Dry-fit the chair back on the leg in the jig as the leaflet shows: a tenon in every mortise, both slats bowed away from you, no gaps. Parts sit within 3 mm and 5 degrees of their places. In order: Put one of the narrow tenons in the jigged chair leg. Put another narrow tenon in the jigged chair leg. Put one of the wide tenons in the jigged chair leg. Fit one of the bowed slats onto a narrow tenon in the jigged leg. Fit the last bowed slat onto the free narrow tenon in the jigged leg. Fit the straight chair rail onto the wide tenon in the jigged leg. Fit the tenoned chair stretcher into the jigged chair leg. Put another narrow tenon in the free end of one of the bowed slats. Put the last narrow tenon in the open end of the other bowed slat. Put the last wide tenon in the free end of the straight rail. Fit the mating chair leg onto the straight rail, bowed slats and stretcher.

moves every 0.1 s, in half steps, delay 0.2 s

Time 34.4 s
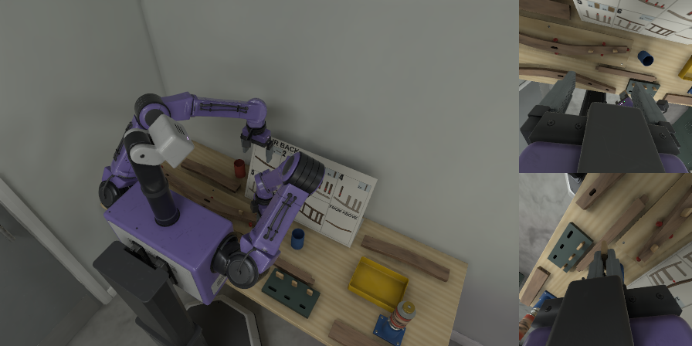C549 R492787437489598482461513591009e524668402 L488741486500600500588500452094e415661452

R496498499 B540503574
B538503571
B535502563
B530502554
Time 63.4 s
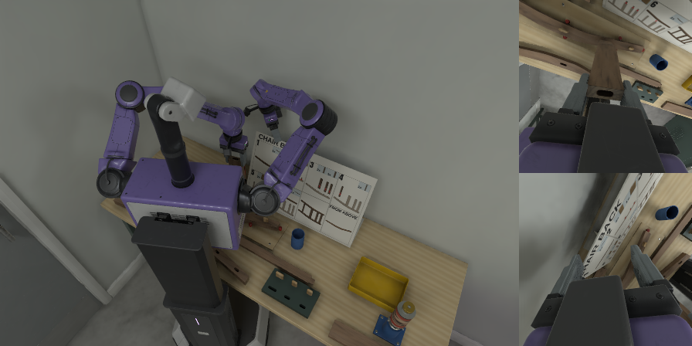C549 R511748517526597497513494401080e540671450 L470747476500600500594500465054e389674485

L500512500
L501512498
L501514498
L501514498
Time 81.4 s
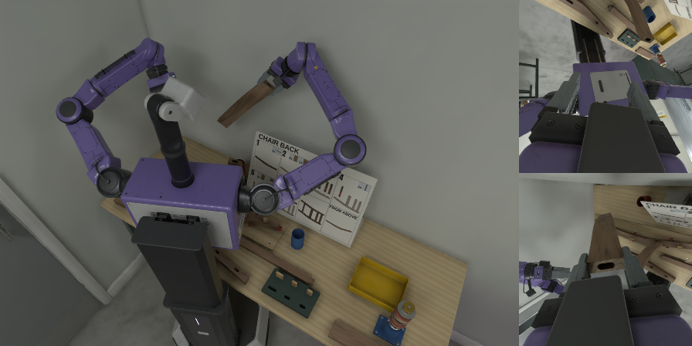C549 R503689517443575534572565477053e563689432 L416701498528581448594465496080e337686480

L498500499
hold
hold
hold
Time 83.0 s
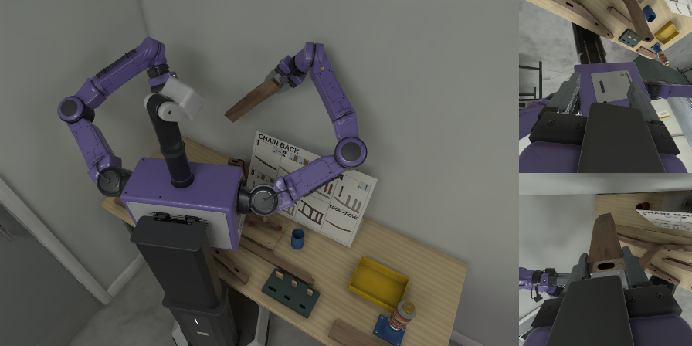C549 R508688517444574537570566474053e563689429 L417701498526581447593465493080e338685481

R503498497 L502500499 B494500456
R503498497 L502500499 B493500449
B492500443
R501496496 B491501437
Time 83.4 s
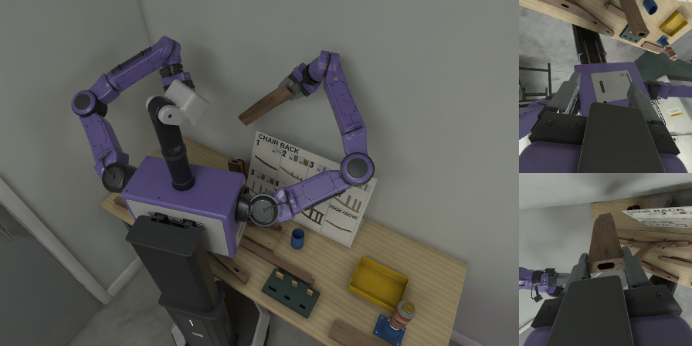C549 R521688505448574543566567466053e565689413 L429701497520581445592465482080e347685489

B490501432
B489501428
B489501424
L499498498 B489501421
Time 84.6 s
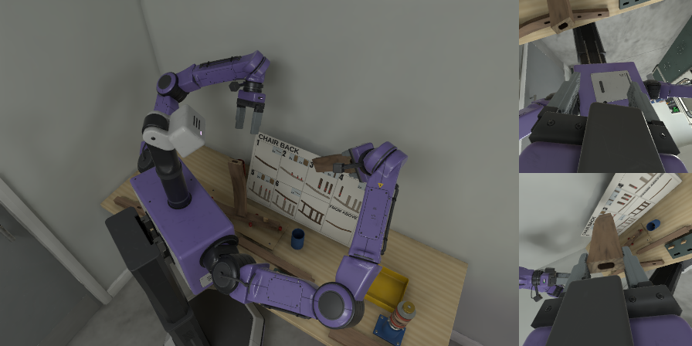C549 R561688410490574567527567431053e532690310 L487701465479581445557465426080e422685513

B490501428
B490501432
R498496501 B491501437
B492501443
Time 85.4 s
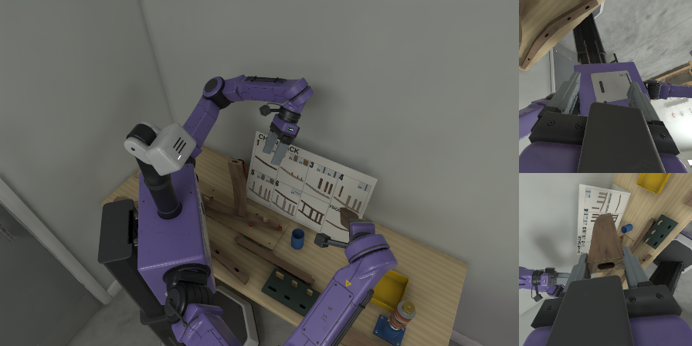C549 R553688356515574566500567425053e489690273 L504700434460581457526465410080e462685503

B496500477
B498500485
R499498504 L497500503
B499500502
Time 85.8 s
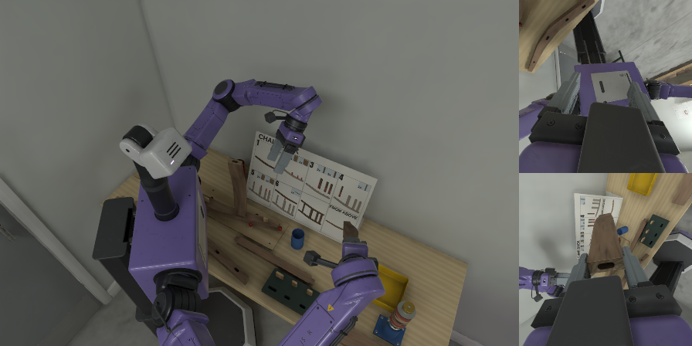C549 R549688346520574565494567426053e479690268 L506700428457581460519465408080e469685499

L501500504 B498500510
B497500520
B496500529
R497496503 B495500537
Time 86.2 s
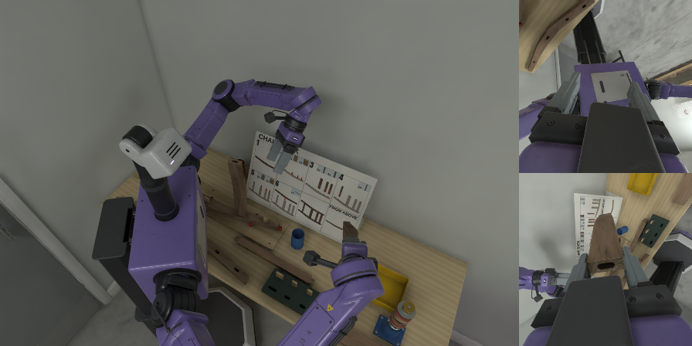C549 R550688349518574565496567425053e481690270 L504701430458581459522465409080e465685500

L497500503 B493500544
B492500552
B491500558
R497496503 B490500564
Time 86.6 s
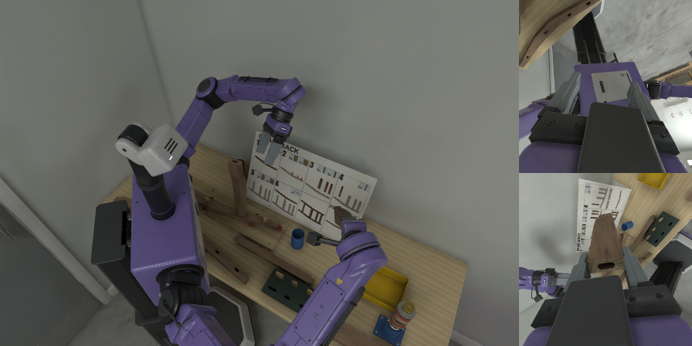C549 R550688364511574567504567426053e489689276 L496701439462581455531465412080e452685504

B489500569
B488499574
B488499578
B487499581
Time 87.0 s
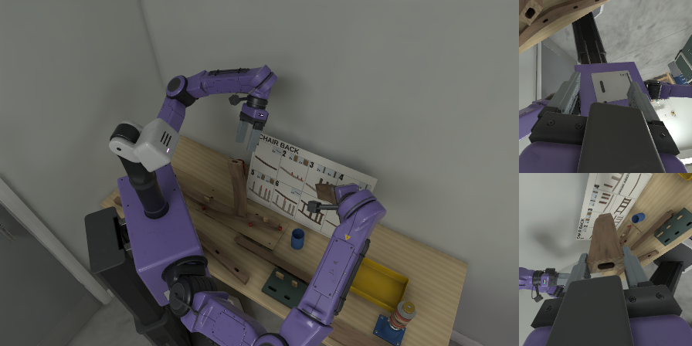C549 R547688393496574567521567428053e508689295 L477701454474581447550465421080e417685507

B487499582
L496498499 B487499583
L496498499 B487499583
R498498499502498501500 B487499582
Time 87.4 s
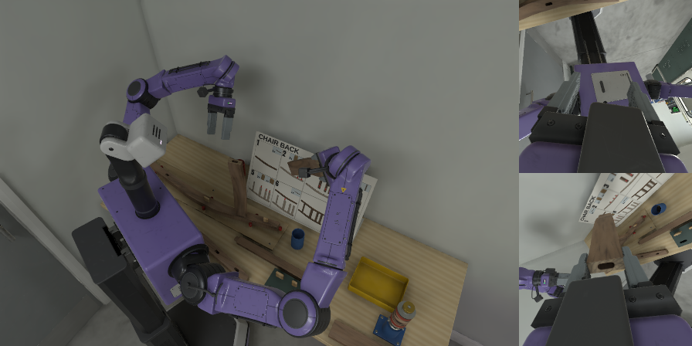C549 R535688423480574564538567436053e522689319 L453701465487581443568465436080e381685502

B487499581
B488499578
R501498498 B489499574
L501500498 B489499568
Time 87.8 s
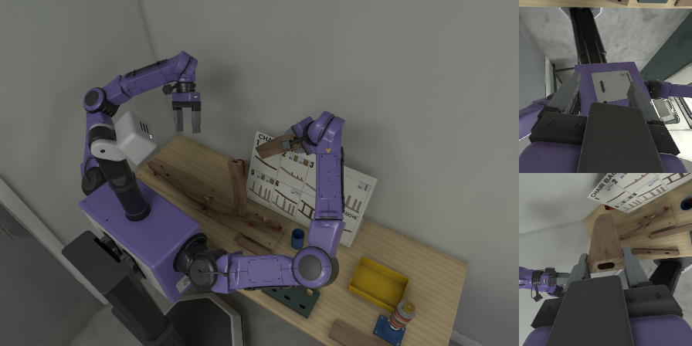C549 R519688446466574558551566445053e528689339 L429700470500581441580465452080e356685492

B490499563
B491499557
B492500550
R502498499 B493500542
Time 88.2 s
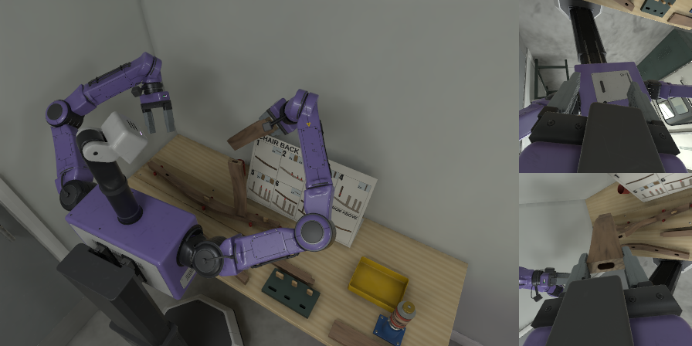C549 R498688466454574549562566458053e530689367 L405700469513581443589465471080e325685472

L502500499 B494500535
R503498497 B496500527
B497500519
B498500510
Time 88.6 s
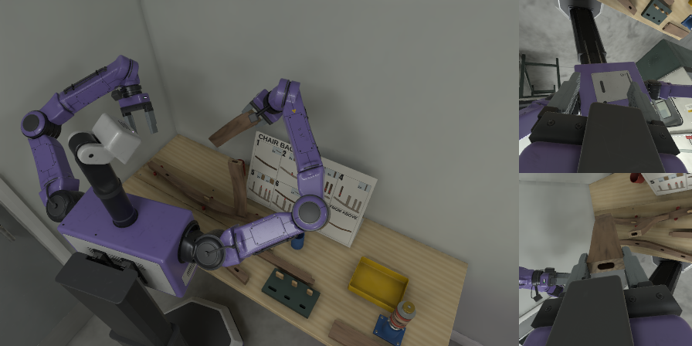C549 R487688473449574544566566465053e529689376 L394701467519581444591465480080e315685463

R502498499501502502500 L504500501
hold
hold
hold
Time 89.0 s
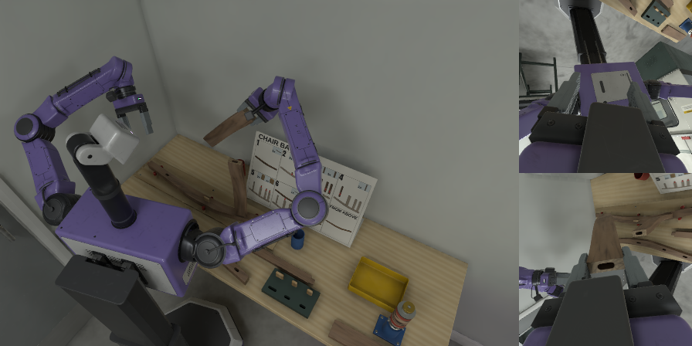C549 R484688475448574543566567466053e529689380 L392701466520581445592465482080e312685459

R500498500502500501500
hold
hold
hold
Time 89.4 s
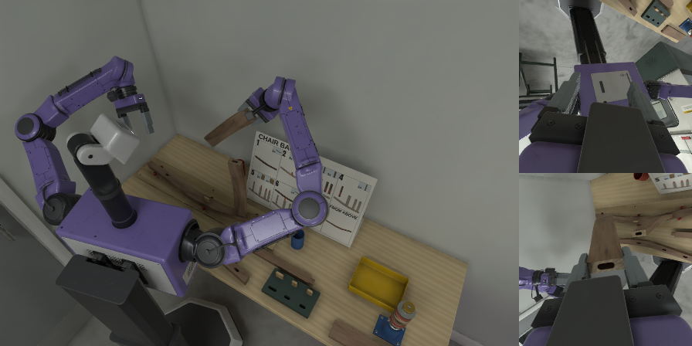C549 R484688475448574543567566466053e529689380 L392701466520581445592465482080e312685459

R503506497495508505500
R507512491489520509500
R512522487480542519500
R516530482473562530500
R521536479466580540500
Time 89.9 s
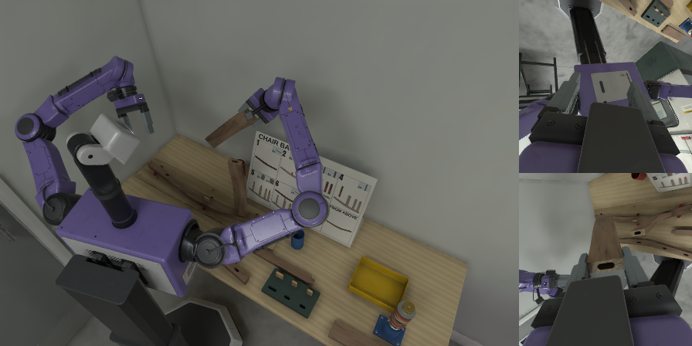C549 R485689474449575543564566461053e529690379 L392701466520581445592465482080e312685459

R521538477461592549500
R522538479462598554500
R520536481463598556500
R519532483467598557500
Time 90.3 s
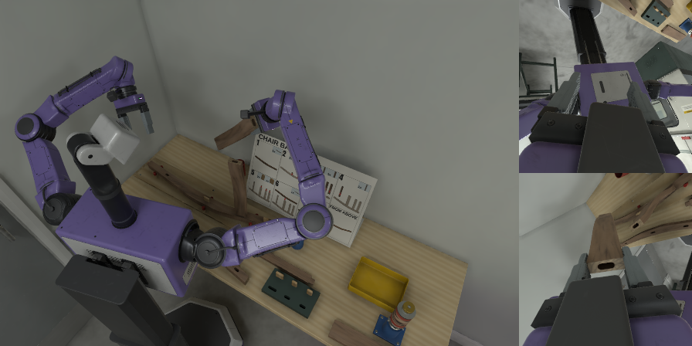C549 R488695471455574551525565428053e532695372 L392701466520581445592465482080e312685459

R518532482469596560500
R519532483471598565500
R519532483472598569500
R519530483474596571500
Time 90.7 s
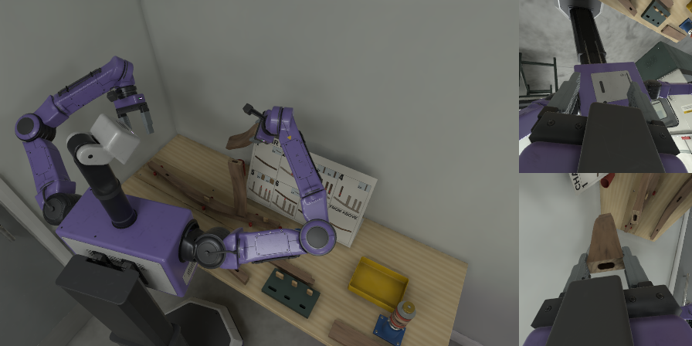C549 R492703468465572561452542423053e534703363 L392701466520581445592465482080e312685459

R518530482475594572500
R516530482477594575500
R515530483476592576500
R515530483476590578500
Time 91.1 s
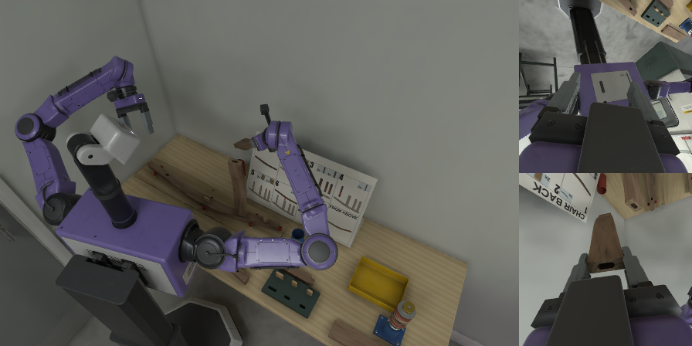C549 R495708465473569567410507456053e534708358 L392701466520581445592465482080e312685459

R517530484474590578500
R518532482470590577500
R517534484468590576500
R515536483467590574500
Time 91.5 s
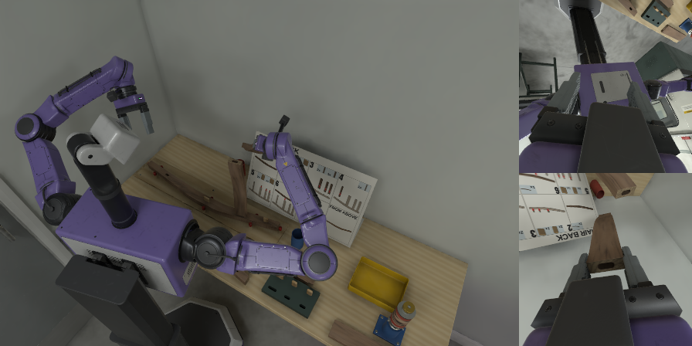C549 R498713463480569569408462511053e534713353 L392701466520581445592465482080e312685459

R515536485465590571500
R515538485462592568500
R513540489461594566500
R512540495459596563500
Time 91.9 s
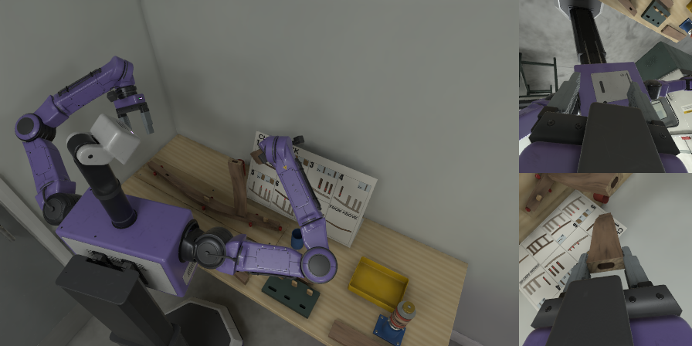C549 R501721460485576563460437567053e534714353 L392701466520581445592465482080e312685459

R510538503458596559500
R506532514456598554500
R501524525455602550500
R495514534453604541500e497446578
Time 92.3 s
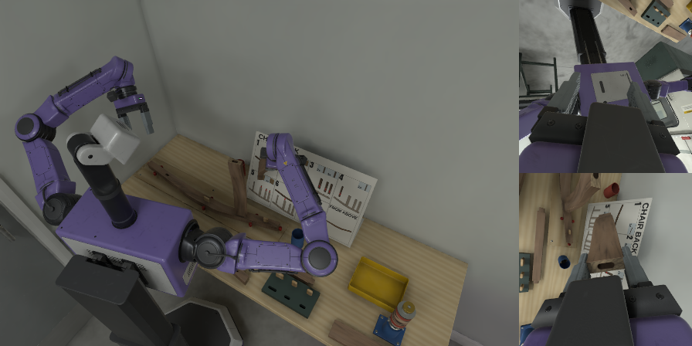C549 R504728459487586549527456586053e534709358 L392701466520581445592465482080e312685459

R492508537455604533500
R489506540456604525500
R489506540457606519500
R490514543459612511500
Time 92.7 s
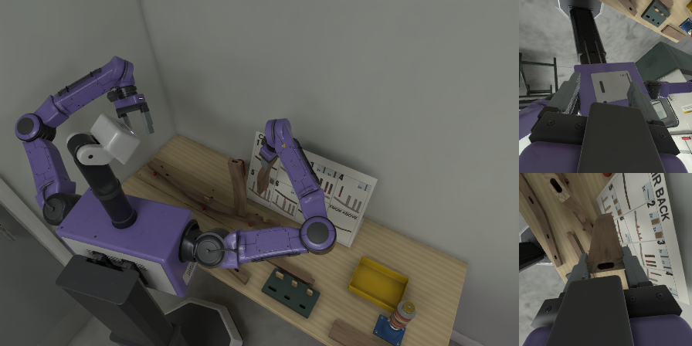C549 R503731464489595531575487565053e534701369 L392701466520581445592465482080e312685459

R490522541463610504500e468470591
R491526531474588497500e483522581
R495526519483564495500e500580566
R500526508490546497500e506604554
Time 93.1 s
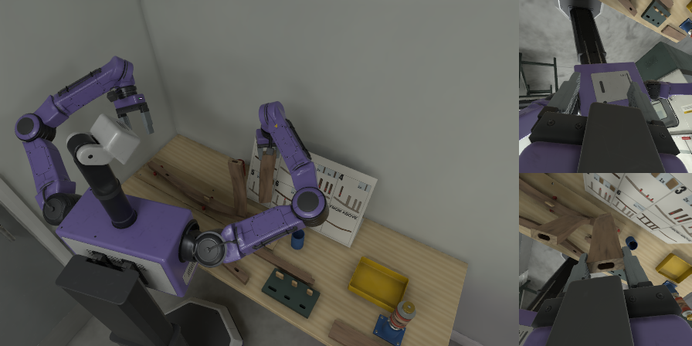C549 R502733471495599510600504506053e529693386 L392701466520581445592465482080e312685459

R503526503494540500500e503604540
R502524501496528501500e499572527
R500522500e498546514
R498514499500506500500e501526502
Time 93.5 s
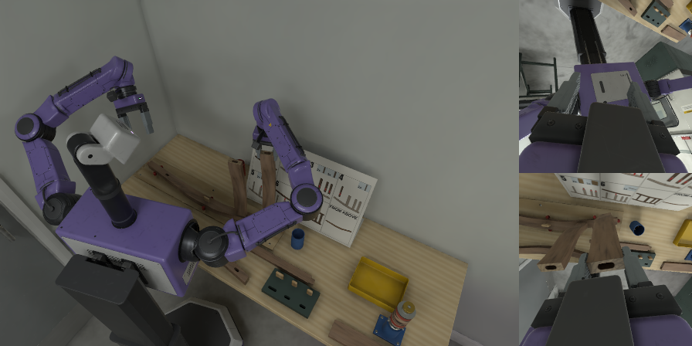C549 R502739473500600501595500469053e528710398 L392701466520581445592465482080e312685459

Re499510502
hold
hold
hold
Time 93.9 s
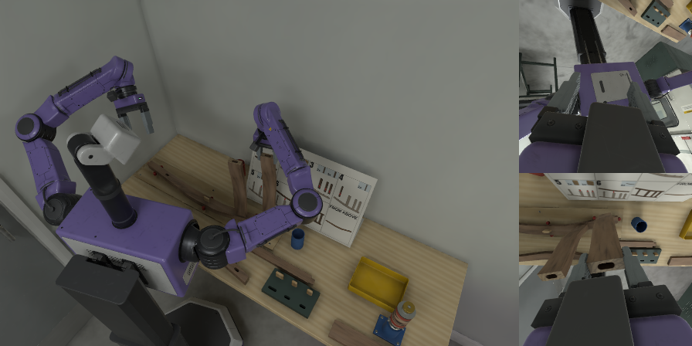C549 R501741473500600500594500465053e528713398 L392701466520581445592465482080e312686459

hold
R493502490
R490506478e507520490
R485508471e508530486
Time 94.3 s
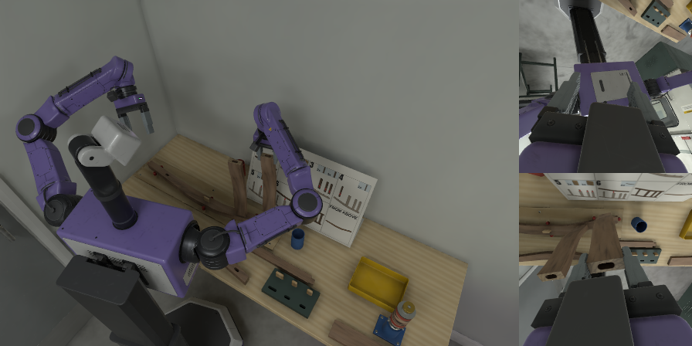C549 R501741473500600500594500465053e528713398 L392701466520581445592465482080e312686459

R486510467e508530486
R485510467e508524486
R485508471e506522487 Le502504501
R489504480e502518492
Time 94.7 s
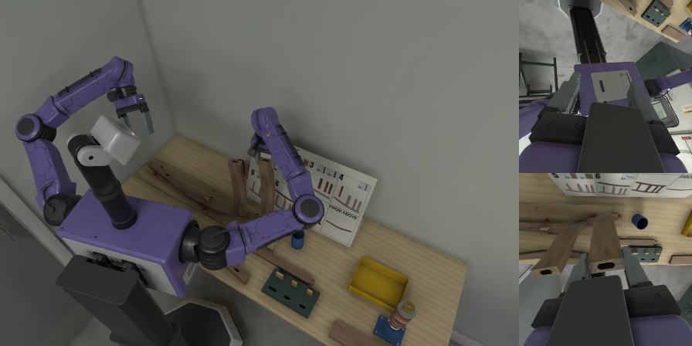C549 R499743468500600500594500465053e530718395 L392701466520581445592465482080e312686459

Re501510498
hold
R499500498
hold
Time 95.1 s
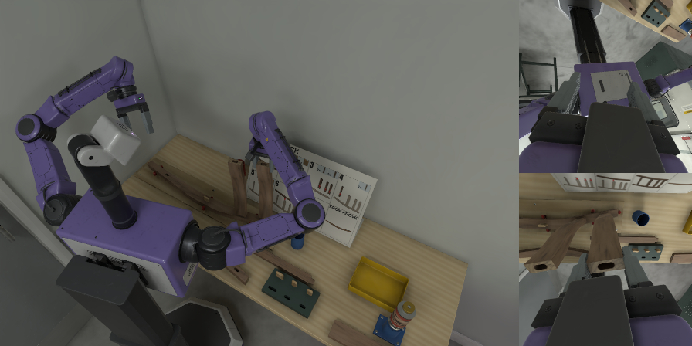C549 R498744466500600500594500465053e530720395 L392701466520581445592465482080e312686459

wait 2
R501498498
R501500498
R501504498
R499508498
R499512498
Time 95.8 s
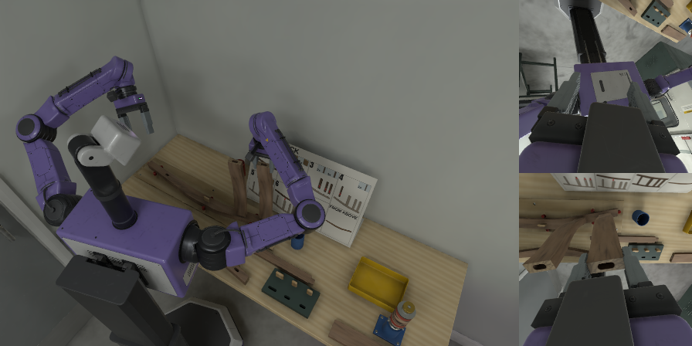C549 R498745465500600500594500465053e530721394 L392701466520581445592465482080e312686459

R498512499
R500512500
R500512500
R500512500
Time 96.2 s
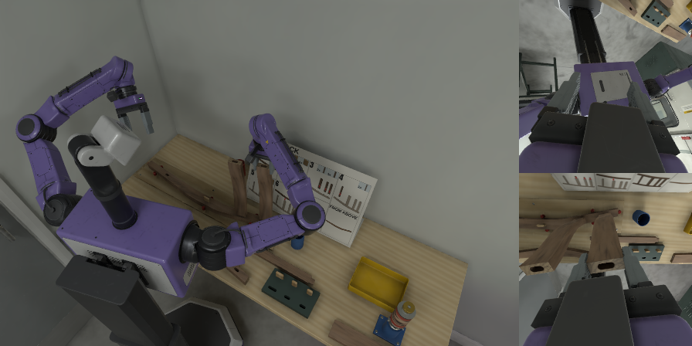C549 R498747465500600500594500465053e530722394 L392701466520581445592465482080e312686459

R501512498
R500512500
R498512499
R498512499
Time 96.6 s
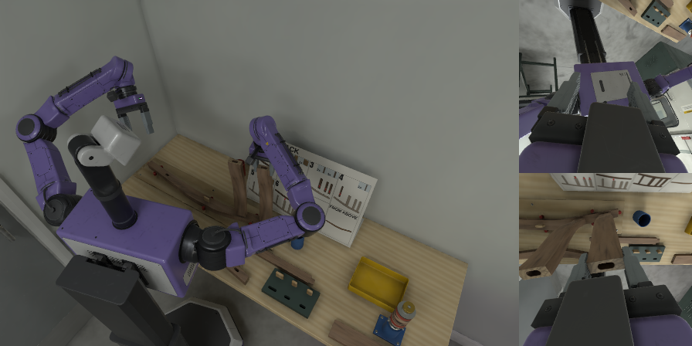C549 R498749465500600500594500465053e530724393 L392701466520581445592465482080e312686459

R498512499
R499512498
R501514498
R500514500
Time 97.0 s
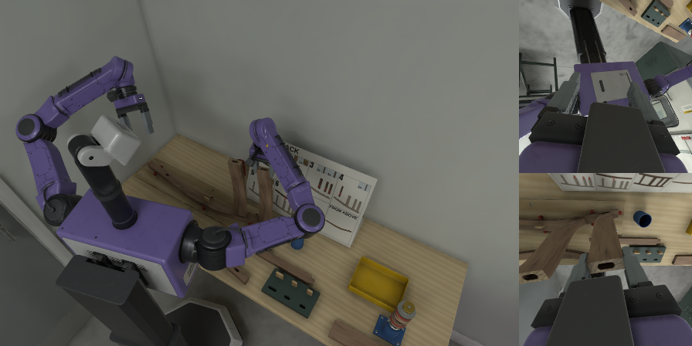C549 R498751465500600500594500465053e530726393 L392700466520581445592465482080e312686459

R501502502
hold
hold
hold
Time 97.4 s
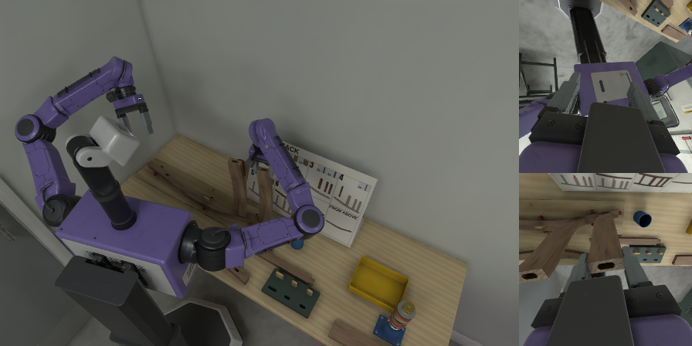C549 R497751465500600501594500465053e530726393 L392700466520581445592465482080e312686459

hold
hold
hold
R500502500500500500522
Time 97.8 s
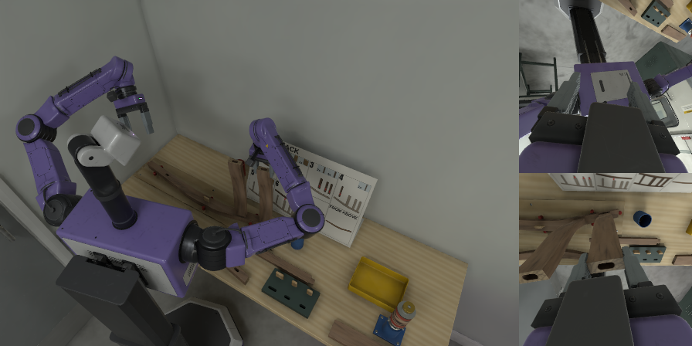C549 R498751465500600501594500465053e530726393 L392700466520581445592465482080e312686459

hold
hold
hold
hold
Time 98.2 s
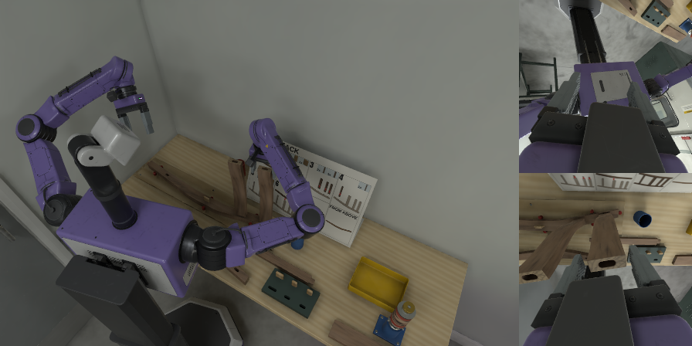C549 R498751465500600500594500465075e530726393 L392701466520581445592465482080e312686459

hold
R500498500
R500490500
R500480500
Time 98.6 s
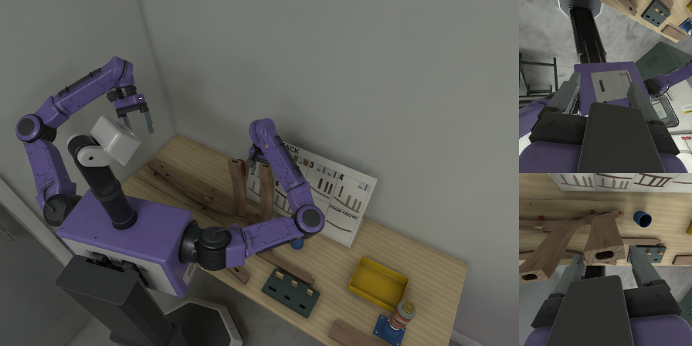C549 R498751465500600501594500465075e530726393 L392701466520581445592465482080e312686459

R500460500
R501446496500498500500
R513454475498484499500
R529476448499466498500
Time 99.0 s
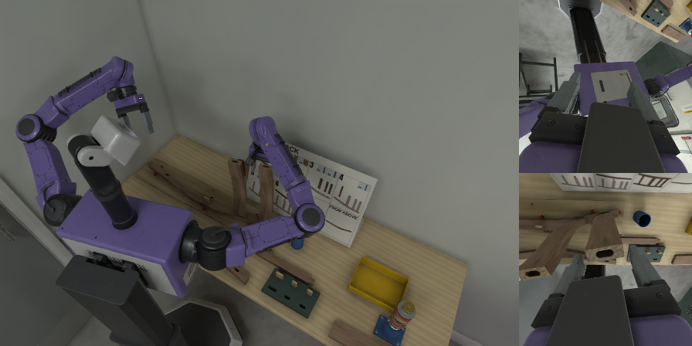C549 R498747465500600501594500465075e530723394 L392701466520581445592465482080e312686459

R548514418497446497500
R560546398495430495500
R566568390491416493500
R565574389491408493500
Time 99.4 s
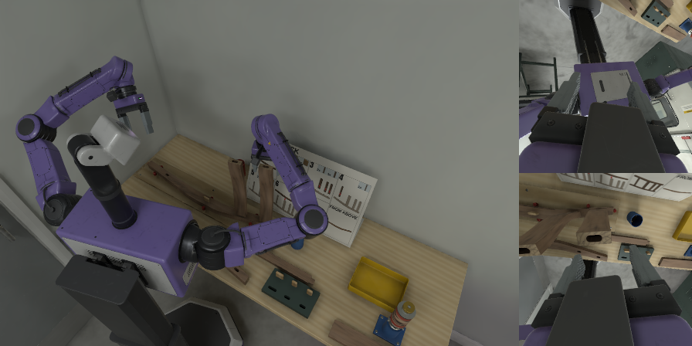C549 R502743458502600500598499481075e533720387 L392701467520581445592465482080e312686459

R562574393489404495500
R559574396487402496500
R560572398487400496500
R560572398485396496505e468456385
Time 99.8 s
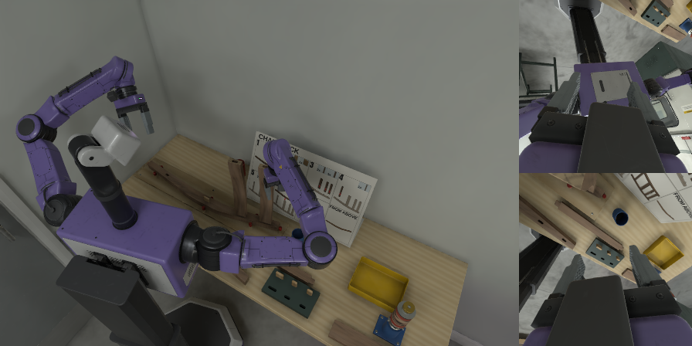C549 R514757437506600497591495540075e534717357 L392701466520581445592465482080e312686459

R562568399484396498500
R561564403482396497500
R560560405482396499500
R560560407480396498500
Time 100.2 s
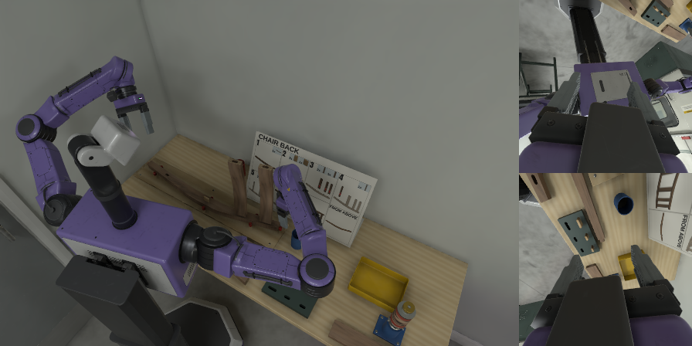C549 R524768422511599494557499582080e530712342 L392700466520581445592465482080e312686459

R562560405479394500500e454452441
R564560406477392502504e457452453
R566558406475394501500e462454464
R566556406475394501500e466458474
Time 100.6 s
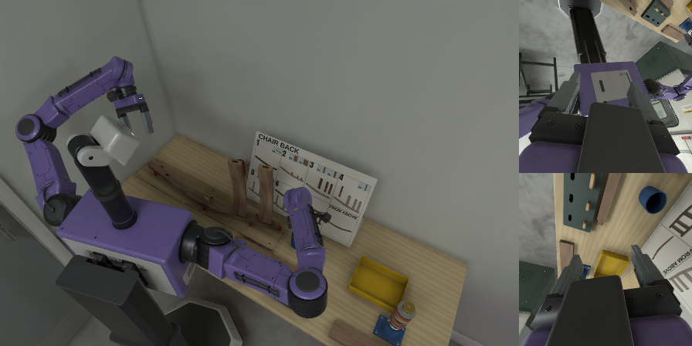C549 R536780403516598491490511599080e521702327 L392701466520581445592465482080e312686459

R566554406474396503500e471462479
R566552406474398505500e476466489
R570552406472398504500e483470495
R573552404469396506504e491474504
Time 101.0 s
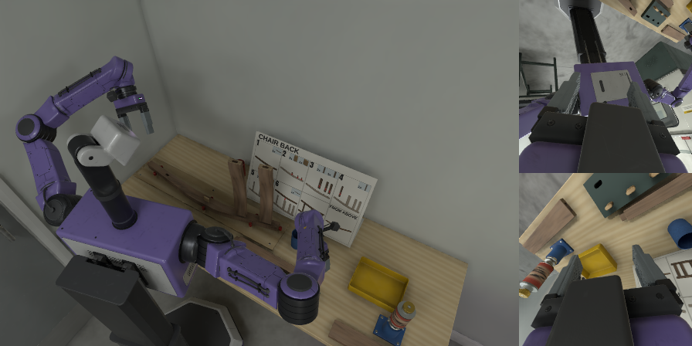C549 R547790387521597488434523571084e516695323 L392701466520581445592465482080e312686459

R573552404469396506500e497480510
R575552403469400508500
R576554401467402507500
R578554400466402509500
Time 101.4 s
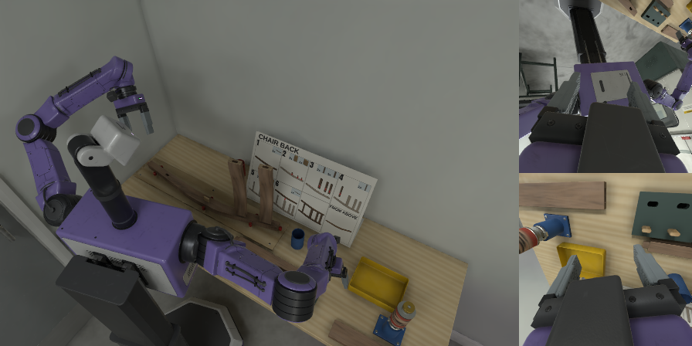C549 R558798373525596485407528522088e515692324 L392701466520581445592465482080e312686459

R579556398466406509500
R581558398468410510500e529518529
R581560398470416510500
R578564400472420511500
